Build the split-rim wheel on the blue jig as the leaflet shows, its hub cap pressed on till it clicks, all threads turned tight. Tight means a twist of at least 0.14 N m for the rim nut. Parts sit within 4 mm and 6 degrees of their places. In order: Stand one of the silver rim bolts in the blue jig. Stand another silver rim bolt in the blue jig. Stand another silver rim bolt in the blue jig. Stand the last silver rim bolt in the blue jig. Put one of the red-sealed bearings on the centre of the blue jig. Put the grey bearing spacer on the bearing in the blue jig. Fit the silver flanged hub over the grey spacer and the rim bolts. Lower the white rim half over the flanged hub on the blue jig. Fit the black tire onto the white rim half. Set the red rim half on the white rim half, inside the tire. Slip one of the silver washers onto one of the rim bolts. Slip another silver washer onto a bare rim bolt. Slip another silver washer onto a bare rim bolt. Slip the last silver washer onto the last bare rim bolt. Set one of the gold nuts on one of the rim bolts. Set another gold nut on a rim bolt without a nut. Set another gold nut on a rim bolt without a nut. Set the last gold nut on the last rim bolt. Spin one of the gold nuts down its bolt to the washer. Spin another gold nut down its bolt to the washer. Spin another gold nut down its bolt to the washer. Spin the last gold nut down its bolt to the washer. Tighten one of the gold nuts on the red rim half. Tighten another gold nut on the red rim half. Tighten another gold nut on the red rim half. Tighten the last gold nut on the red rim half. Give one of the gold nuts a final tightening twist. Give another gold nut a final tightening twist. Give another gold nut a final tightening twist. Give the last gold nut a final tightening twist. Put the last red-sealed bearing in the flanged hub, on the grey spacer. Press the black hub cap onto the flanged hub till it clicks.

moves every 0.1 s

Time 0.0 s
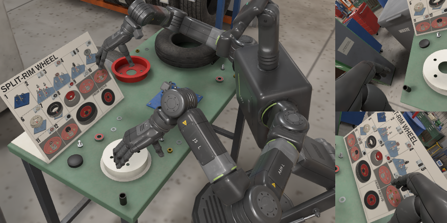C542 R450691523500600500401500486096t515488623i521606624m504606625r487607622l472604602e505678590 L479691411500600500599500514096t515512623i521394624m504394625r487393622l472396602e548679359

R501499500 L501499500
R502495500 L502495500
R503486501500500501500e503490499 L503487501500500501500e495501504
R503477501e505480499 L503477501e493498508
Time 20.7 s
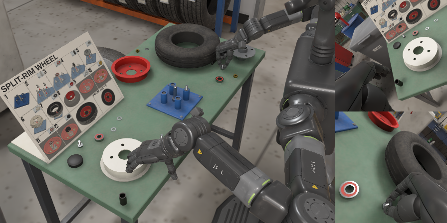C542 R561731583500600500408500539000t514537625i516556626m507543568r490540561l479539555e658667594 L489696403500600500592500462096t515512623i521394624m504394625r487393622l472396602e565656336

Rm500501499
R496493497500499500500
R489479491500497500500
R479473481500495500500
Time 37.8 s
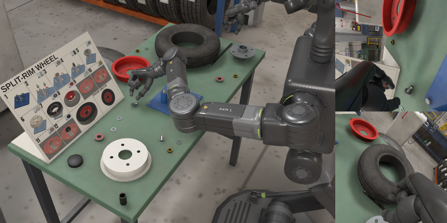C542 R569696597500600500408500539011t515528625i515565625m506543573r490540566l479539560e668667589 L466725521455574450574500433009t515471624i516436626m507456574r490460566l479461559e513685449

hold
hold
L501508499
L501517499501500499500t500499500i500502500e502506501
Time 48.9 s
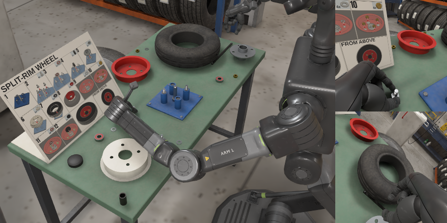C542 R569696597500600500408500539011t515528625i515565625m506543573r490540566l479539560e668667589 L463733509547574547572498431008t515471625i515439626m507456569r490459562l478460556e514708416

Lt500504499m500501504r500500502
Lt500501500m500501503r500500502l501501503
Li500499500m500500502r500500502l500500502
L500499499m500500502r500500502
Lm499499502l500500501
Lr500501501
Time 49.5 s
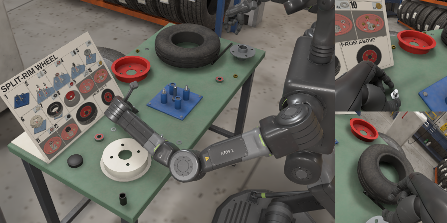C542 R569696597500600500408500539011t515528625i515565625m506543573r490540566l479539560e668667589 L463733509547574547572498431013t515473624i515433625m506457574r490459565l478461560e514708416

hold
hold
L500490499
L500481499
L500477499
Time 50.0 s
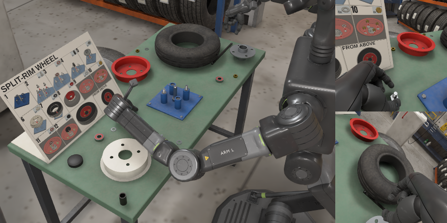C542 R569696597500600500408500539011t515528625i515565625m506543573r490540566l479539560e668667589 L463729509547574547572498431013t515473624i515433625m506457574r490460566l478461560e513707416

L501480499
L501487499
hold
hold
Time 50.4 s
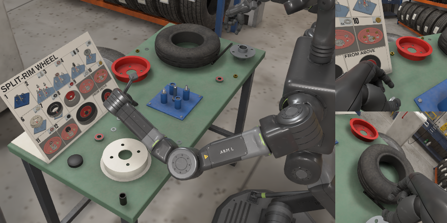C542 R569696597500600500408500539011t515528625i515565625m506543573r490540566l479539560e668667589 L464724509547574547572498431013t515473624i515433625m506457574r490460566l478461560e512705416

hold
L501494499497499504500
L502489500493499507500t500499500i500501500
L502489501490500511500
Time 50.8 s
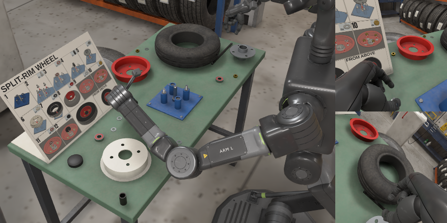C542 R569696597500600500408500539011t515528625i515565625m506543573r490540566l479539560e668667589 L464721509541580542573498432012t515473624i515433626m506457574r490460566l478461560e512703415

L503494501488500512500
L503496501487500513500
L503497501486500513500t500499500i500501500
L503497501486500514500
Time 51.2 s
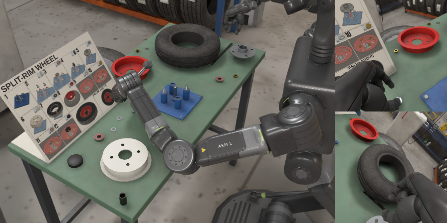C542 R569696597500600500408500539011t515528625i515565625m506543573r490540566l479539560e668667589 L464721510527592528573499432012t515472624i515434626m506457574r490460566l478461560e509699416

L504498501486500514500
L503498501487500514500
L503499501487500513500
L503499501489500511500
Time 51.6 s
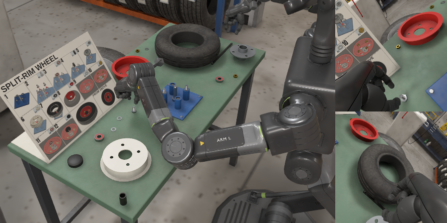C542 R569696597500600500408500539011t515528625i515565625m506543573r490540566l479539560e668667589 L464721510508599509573500432011t515471624i515434626m506457574r490460566l478461560e508695419

L503498501491500509500
L501498500495499505500
L501499500498500502500
hold
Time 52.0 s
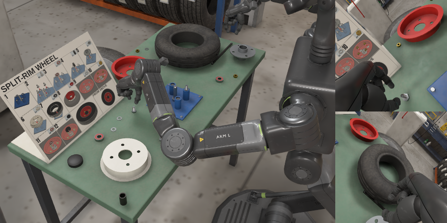C542 R569696597500600500408500539011t515528625i515565625m506543573r490540566l479539560e668667589 L465721510500600500574501432011t515471624i515434626m506457574r490460566l478461560e508693421

hold
L501513499
L501526499e503509498
L501527498
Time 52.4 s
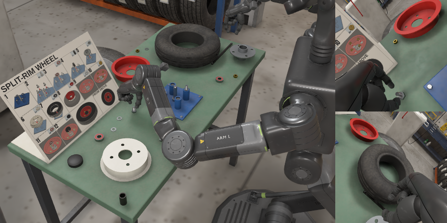C542 R569696597500600500408500539011t515528625i515565625m506543573r490540566l479539560e668667589 L465727510500600500573500432011t515471624i515434626m506456574r490460566l478461560e508696420

L500516498500500500500
L500509499
hold
hold
Lt500498500i500503500
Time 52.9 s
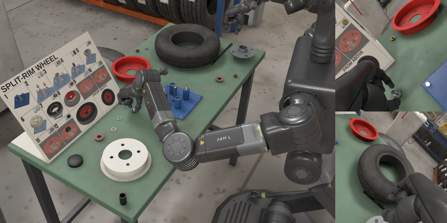C542 R569696597500600500408500539011t515528625i515565625m506543573r490540566l479539560e668667589 L465731510500600500573500432011t515471624i515434626m506456574r490460566l478461560e509697420

Lt500495500i500505500
Li500506500
Lt499495500i500506500
Lt500496500i501506500
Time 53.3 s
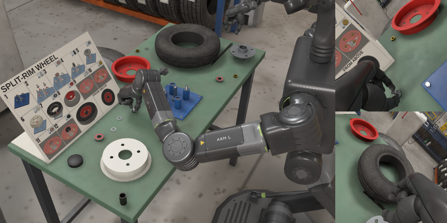C542 R569696597500600500408500539011t515528625i515565625m506543573r490540566l479539560e668667589 L465731510500600500573500432004t515467624i516440626m506456574r490460566l478461560e509697420

Lt500496500i501506500
Li500504500
Lt500496499i500505498m500500499l501500499
Lt501494498i501507497m501500497r500500497l501500497
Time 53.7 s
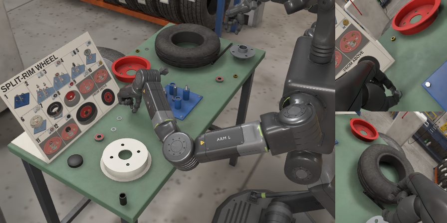C542 R569696597500600500408500539011t515528625i515565625m506543573r490540566l479539560e668667589 L465731510500600500573500432000t515465625i516444626m506456574r490460566l479461559e509697420

Lt500492497i501507497
Li501508498m500500497r500500497l500500497
Lm500500497r500500497l500500498
Lt501494499i501507498m500500497l500499498
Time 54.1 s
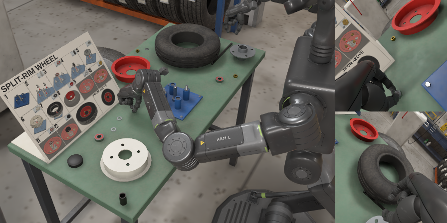C542 R569696597500600500408500539011t515528625i515565625m506543573r490540566l479539560e668667589 L465731510500600500573500432000t515464624i516444626m506456570r490460562l479461556e509697420

Lm500500497r500499498
L501489499i501506498m500500499
L501472499r500499500
L507458503500499500500
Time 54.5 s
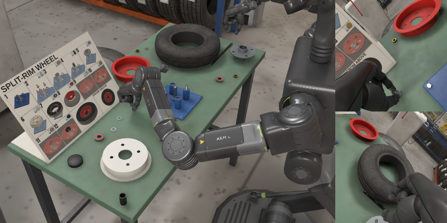C542 R569696597500600500408500539011t515528625i515565625m506543573r490540566l479539560e668667589 L465727510500600500573500432000t515464625i516444626m506456568r490459560l479460555e508695420

L517454510500498500500
L529463519500496500500
L538477526500494500500
L545488530500493500500
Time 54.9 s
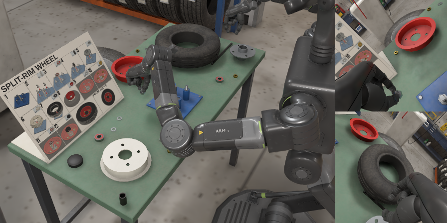C542 R569696597500600500408500539011t515528625i515565625m506543573r490540566l479539560e668667589 L476712517500600500577500436000t515464625i516444626m506456568r490459560l479460555e507690428

L546494530500492500500e506496533
L546494530500492500500
L546494531500493500500i501507498
L541501527500494499500t501493498
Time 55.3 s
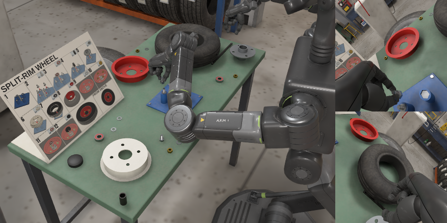C542 R569696597500600500408500539011t515528625i515565625m506543573r490540566l479539560e668667589 L495709531499600500584501445000t515464625i516444626m506456568r490459560l479460555e511688442

L529515518500496499500t501492498i501508498m500500499r500499499
L516519509500498500500l500500499
L506510503500499500500m500500499
Lt501494498i501507498
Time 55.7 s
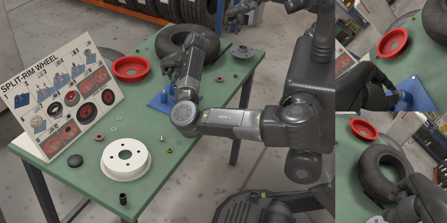C542 R569696597500600500408500539011t515528625i515565625m506543573r490540566l479539560e668667589 L503715536500600500586500449000t515464625i516444626m506456567r490458560l478460554e514691448

L500499499
Lm500500501l501500501
Li501506498r500500501
L500501499501499502500
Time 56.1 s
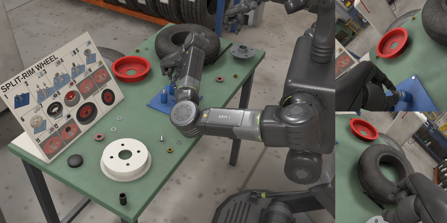C542 R569696597500600500408500539011t515528625i515565625m506543573r490540566l479539560e668667589 L503715537500600500586500449000t515464625i516444626m506456568r490458560l479460554e514691448

L500503499502498503500
L500505499503499503500
L500505499502499502500
L500505499
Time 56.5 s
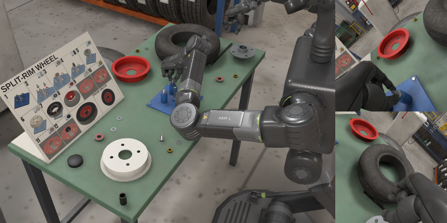C542 R569696597500600500408500539011t515528625i515565625m506543573r490540566l479539560e668667589 L503717537496600503587505451000t515464625i516444626m506456568r490458560l479460555e515693447

L500505499
L500504499
hold
L500499499
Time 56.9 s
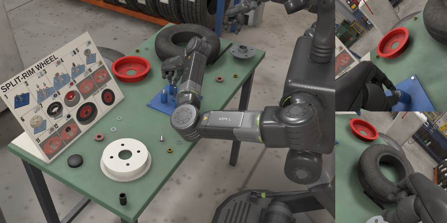C542 R569696597500600500408500539011t515528625i515565625m506543573r490540566l479539560e668667589 L503719537496600503587505451000t515464625i516444626m506456568r490458560l479460555e515694447

hold
L500499499
hold
hold
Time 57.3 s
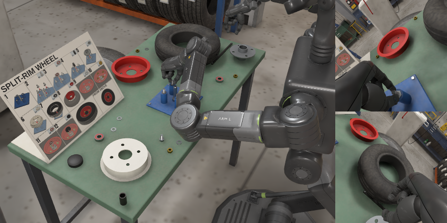C542 R569696597500600500408500539011t515528625i515565625m506543573r490540566l479539560e668667589 L503719537496600503587505451000t515464625i516444626m506456568r490458560l479460555e515694447

hold
Lt501494499
Lt501497499i501503499
Lt500500499i500499500
Lt500501500
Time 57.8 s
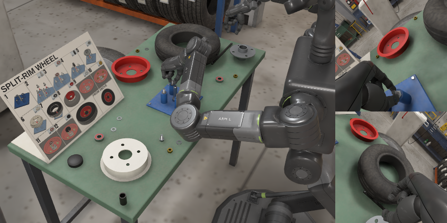C542 R569696597500600500408500539011t515528625i515565625m506543573r490540566l479539560e668667589 L503719537496600503587505451000t515465625i516443626m506456568r490458560l479460555e515694447

Lt500502500i500499500
Lt500502500i500498500
Lt500503500i499496500
Lt500507500i499492499m500500502r500500502l500500502
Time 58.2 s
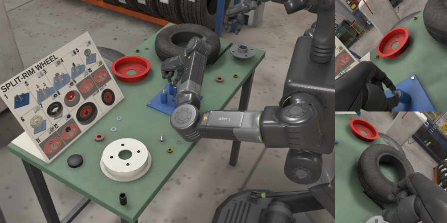C542 R569696597500600500408500539011t515528625i515565625m506543573r490540566l479539560e668667589 L503719537496600503587505451004t515467624i516441626m506456568r490458560l479460555e515694447

Lt500504500r500502503l500501502
Lm500500502r500502503l500501503
Li499499500m500500502r500501503
Lm500500502l500500502
Li500501500m500500502l500500502
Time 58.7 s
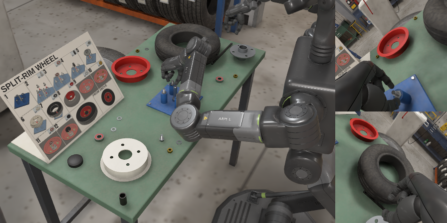C542 R569696597500600500408500539011t515528625i515565625m506543573r490540566l479539560e668667589 L503719537496600503587505451011t515471624i515435625m507456572r490460565l479461559e515694447

Lm500500502r500500501
Lm500500502
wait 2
L500482494
L499469486
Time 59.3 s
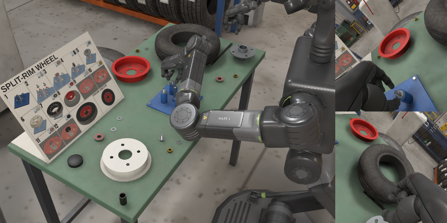C542 R569696597500600500408500539011t515528625i515565625m506543573r490540566l479539560e668667589 L503714535496600503587505451010t515471624i515435625m507456574r490460566l479461560e514693447

L495476470e489491480
L493495455499499499500e484494461
L491505446e484498451
L491508444e489504448
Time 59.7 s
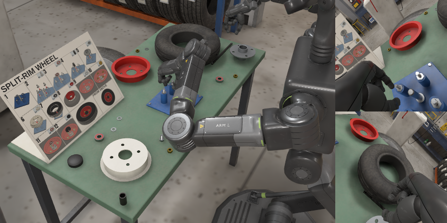C542 R569696597500600500408500539011t515528625i515565625m506543573r490540566l479539560e668667589 L500712517496600503588504452010t515471624i515435625m507456574r490460566l479461560e509691433

L492510445499500498500
L493509445
L493509446499499499500
L492510446499499499500
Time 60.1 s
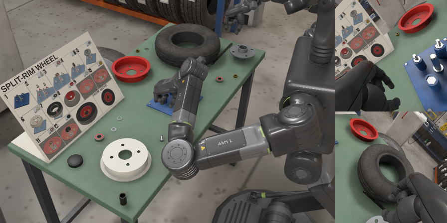C542 R569696597500600500408500539011t515528625i515565625m506543573r490540566l479539560e668667589 L497716495498600502588503453010t515471624i515435625m507456574r490460566l479461560e508695410

L491510446499499499500
L491510446499499498500e512498445
L493507454e512494453
L494506463499500499500
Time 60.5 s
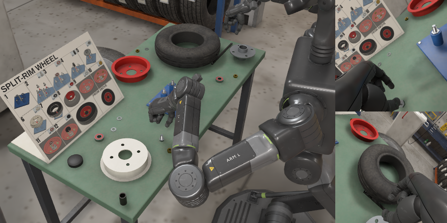C542 R569696597500600500408500539011t515528625i515565625m506543573r490540566l479539560e668667589 L493720474499600501588501453010t515471624i515435625m507456574r490460566l479461560e513695388

L497503479
hold
hold
hold
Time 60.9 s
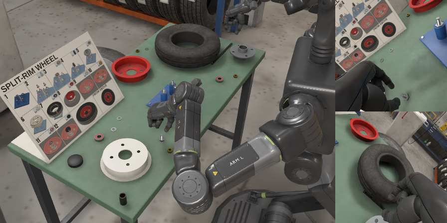C542 R569696597500600500408500539011t515528625i515565625m506543573r490540566l479539560e668667589 L493721471500600500588500453010t515471624i515435625m507456574r490460566l479461560e515694382

hold
hold
L499500499
hold
L499500499
L499500499
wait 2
L500514499500499500500
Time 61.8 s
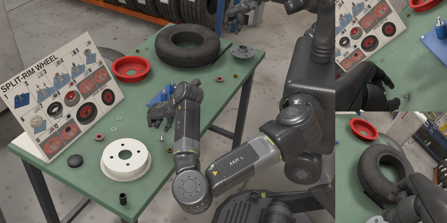C542 R569696597500600500408500539011t515528625i515565625m506543573r490540566l479539560e668667589 L493721471500600500588500453010t515471624i515435625m507456574r490460566l479461560e515694382

L500526499
L501526499
L500518499
L500510499
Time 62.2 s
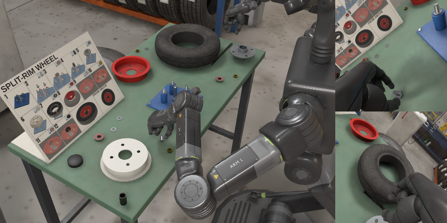C542 R569696597500600500408500539011t515528625i515565625m506543573r490540566l479539560e668667589 L493731471500600500589500454010t515471624i515435625m507456574r490460566l479461560e517698381

hold
hold
Lt500497500i500503500
Lt500495500i500505500
